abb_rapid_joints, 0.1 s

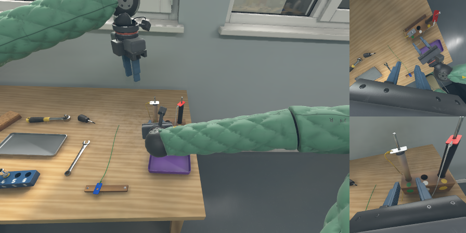R joints -53 132 45 131 27 -60 106, 762 -209 114, 88 5 -47, 5 -100 0, 42. L joints 108 11 -79 80 105 -106 -157, 764 -137 339, 0 0 -100, -77 -64 0, 36. Torso joints 477. Camera 270 -216 605, 73 -10 -68, -10 -99 5
T_ROB_R: MoveAbsJ [-52.6,131.7,45.0,131.2,26.9,-59.9,106.3], vmax, fine, tool0;
T_ROB_R: g_MoveTo 41.5;
T_ROB_L: MoveAbsJ [108.4,11.1,-79.3,80.1,105.5,-106.3,-157.5], vmax, fine, tool0;
T_ROB_L: g_MoveTo 35.6;
Set_torso [476.8];

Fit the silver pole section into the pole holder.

T_ROB_R: MoveAbsJ [-50.4,130.5,44.8,134.2,28.4,-61.4,105.8], vmax, fine, tool0;
T_ROB_L: MoveAbsJ [108.3,11.1,-79.3,80.0,105.4,-106.3,-157.5], vmax, fine, tool0;
